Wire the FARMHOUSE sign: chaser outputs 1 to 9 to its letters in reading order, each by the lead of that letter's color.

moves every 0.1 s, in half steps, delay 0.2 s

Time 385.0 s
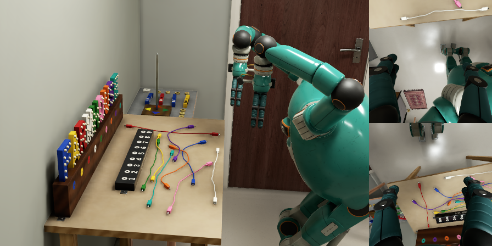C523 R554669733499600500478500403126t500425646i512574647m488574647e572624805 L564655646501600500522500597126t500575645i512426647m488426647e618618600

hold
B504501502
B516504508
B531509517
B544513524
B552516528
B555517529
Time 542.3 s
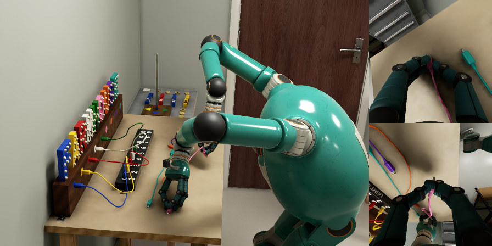C523 R521703679485596476595508471000t500492644i512496642m488512648e527627765 L492719605481571432421530553006t500513645i512493647m488487647e518639582

R500498500 L500488500t500474485i500518490m500523489e504488500
R500496500t500523487m500464478 L500474500t500483490i500508495m500520491e508482497
R498490502 L498448504502502500500t500490495i500502499m500517493e519468488
R494486503498500502500 L495422510506506501500t500491496i500501500m500516494
R487482509494498503500 L488406525510512501500
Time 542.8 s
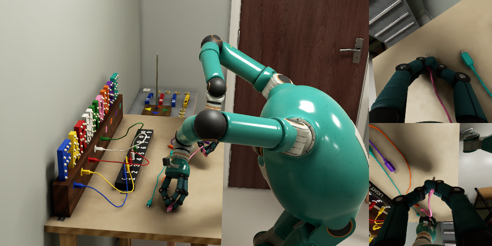C523 R521703679485596476595508471000t500492644i512496642m488512648e528626765 L492716605481571432421530553000t500507643i512502642m488487647e519637582

R481482516492496503500 L483402539512518503500
R474484524492496503500 L475410554514522503500
R468484525492498505500 L468422566514524503500e511464515
R466482525492498505500 L464434571514524503500e504466524
R464484527492496505500 L464440573516522503500
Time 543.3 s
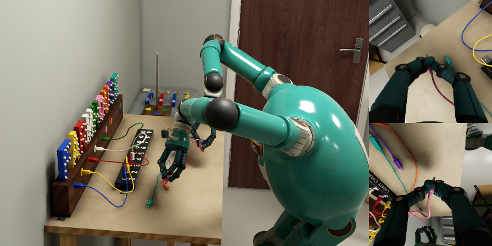C523 R517698682483594470596509473000t500492644i512496642m488512648e531627772 L488693613472576442428523565000t500508644i512500643m488487647e526627579

R464486527492496505500 L463446575516522503500
R464486527492498505500 L463450575514524505500
R465486529492498505500 L463456577513524507500
R465488529491496507500 L461460579513522507500
R466490527491496507500 L461464579513522507500
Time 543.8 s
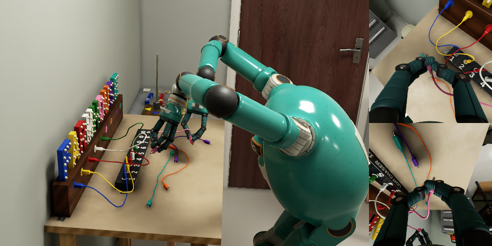C523 R507694689479590463596511474000t500492644i512496642m488512648e536631783 L478677633459582461443511582000t500508644i512500643m488487647e525620586

R464490527492498505500e518508524 L459470581513524507500e489492535
R462492527494498505500 L459478581513524507500e487496537
R464492527494496505500 L461484583513524507500t500488495i500504498m500518492e485502537
R463494529492496505500t500523488i500489493m500464477 L459492583511524509500t500485493i500506497m500520491e483506537
R463494529492498505500 L459498583511524509500t500490496i500502499m500517493
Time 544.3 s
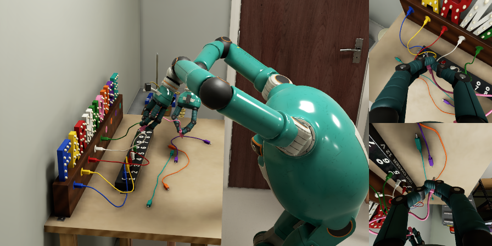C523 R497691696476586455596515476000t500492644i512496641m488512648e541634791 L467668656447583481462497592000t500508644i512500643m488487647e522619596

R463496529491498507500 L459504583513524509500t500488495i500503498m500518492
R463498529491498507500 L459510583513522511500t500485493i500505497m500521491
R464498527492498505500 L459518581513522511500t500482490i500508495m500523489
R464500527492498505500 L461524581511524511500t500480488i500510494m500525487
R462502527492496505500 L459530579511524511500t500477486i500511493m500528485
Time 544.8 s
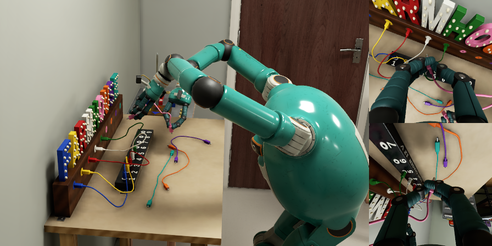C523 R487689704472581448596518478000t500491645i512496641m488511648e545639797 L455668679439579502483484597000t500508644i512501643m488487647e516622607

R461502529493496507500 L461536579513524513500t500475485i500513493m500530484
R463504529493498507500 L461544577513522513500i500512493
R466504527491498507500e505512508 L461550575511522513500i500512493m500531483e481544538
R470508523492498505500t500529481i500489493m500471485 L464560565511522513500e483544529
R474510520492498505500 L467572551511522515500
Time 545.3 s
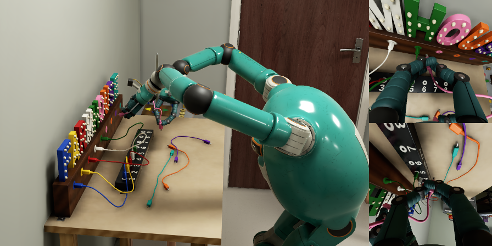C523 R477690711470576442595522479000t500491645i512496641m488511648e546644800 L445677701434571524506473596000t500507644i512503642m488487647e510632617

R483512513491498507500 L473576532513522515500
R491514507493498507500 L479572514511520513500
R498510502494498505500 L488552505509516511500
R500506500 L494532501507512509500t500478487i500510494m500529484
R500502500498500502500 L498514500t500483492i500506497m500525488
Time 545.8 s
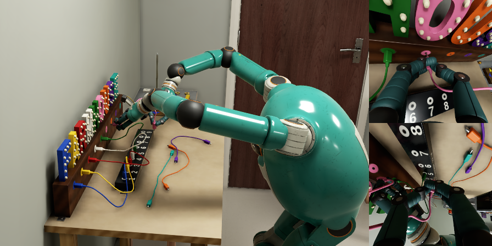C523 R471692715467569436594526479000t500493644i512496641m488513649e548648802 L436694713433560544528466590000t500507644i512503642m488487647e506647620

L500504498502502502500t500489495i500502499m500521490
L500500498t500492497i500500501m500519492
Lt500491496i500501500
Lm500518492
hold
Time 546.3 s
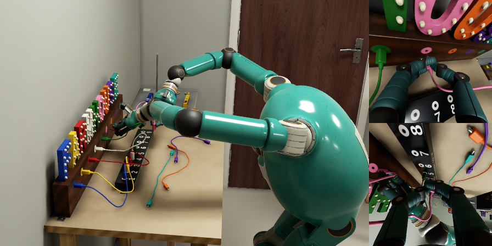C523 R471693715466567434594527479000t500493644i512496641m488513649e548649803 L436698713433555550534464587000t500508645i512502643m488487647e505651618

L496500502
L490498505500502498500
L488500505
L488502505
L492506503
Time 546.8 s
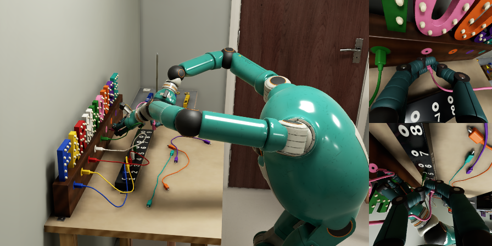C523 R471693715466567434594527479000t500493644i512496641m488513649e548649803 L435698714433555550535464587000t500509645i512502643m488488647e505651618

L496506504
L496504504
L492502501
L488498501
L484498501
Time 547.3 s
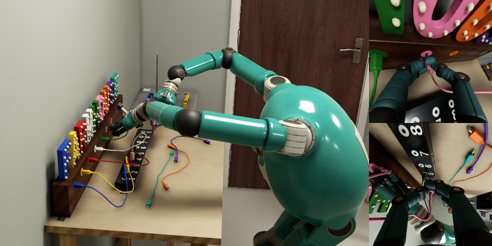C523 R471693715466567434594527479000t500493644i512496641m488513649e548649803 L432699715434556550535464586000t500509645i512502643m488488647e505652620

L486498499t500486493i500504497m500520490
Lt500482491i500506496m500522490
Lt500479489i500508495m500523488
Lt500477487i500509495m500526487
Lt500473484i500512493m500529485
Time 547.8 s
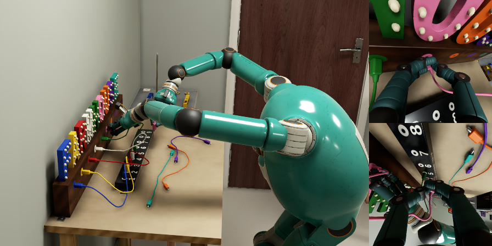C523 R472693715466567434594527479000t500493644i512496641m488513649e548649803 L431699715434556550535463586000t500509645i512503642m488488646e505652621

L486502499
L480504498i500511493m500529484
L476506498
L478508498
L480504496
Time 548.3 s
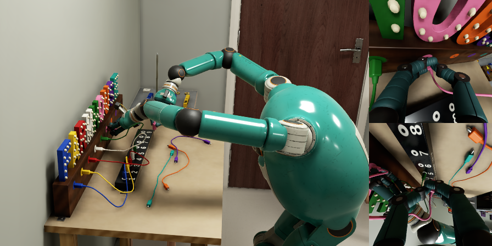C523 R472693715466567434594527479000t500493644i512496641m488513649e548649803 L430699715434556551535463586000t500508645i512505641m488488646e505653622

L480502494t500472482m500527487
L480500494
L484502495
L492500495
L502500496
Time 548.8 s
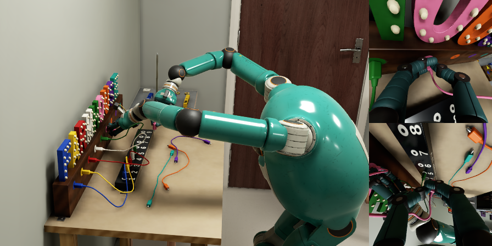C523 R472693715466567434594527479000t500493644i512496641m488513649e548649803 L429699715435556551535463586000t500508644i512505641m488488646e505653622

L506498499e500492498
hold
L504498498
hold
Lm500529485
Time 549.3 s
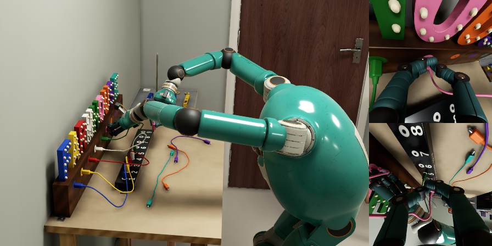C523 R471693715466567434594527479000t500493644i512496641m488513649e548649803 L430699715434556550535464586000t500507644i512505641m488487647e505652622

L496500498
L486502497
L482502498t500476485i500509494m500527486
L480504498t500475485i500510494m500528486
L480504498t500474483i500511493m500529485
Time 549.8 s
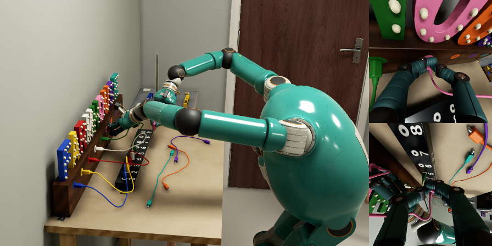C523 R472693715466567434594527479000t500493644i512496641m488513649e548649803 L430699715434556550535463586000t500507644i512505641m488487647e505652622

L480500494t500473483m500528486
hold
L482500494
L484500495
hold
hold
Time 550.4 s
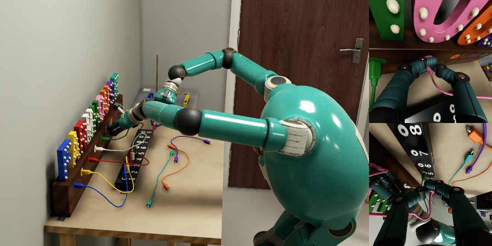C523 R472693715466567434594527479000t500493644i512496641m488513649e548649803 L430700715435556551535463586000t500507644i512505641m488487647e505652623

L494500497
L502500500
L502500500
hold
Lt500478487i500507496m500525488
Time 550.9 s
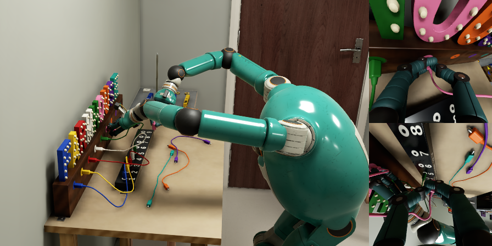C523 R471693715466567434594527479000t500493644i512496641m488513649e548649803 L430700715434556550535463586000t500507644i512505641m488487647e505652622

Lt500483491i500503498m500520491
Lt500489495i500501500m500514495
Lt500496499i500501500m500505499
Lt500500499i500501500m500499500
L498500500t500501499i500499499m500498499
Lt500502499i500497499m500497499
L500500498t500503500i500496500m500497500
L500500496t500508501i500484504m500493500
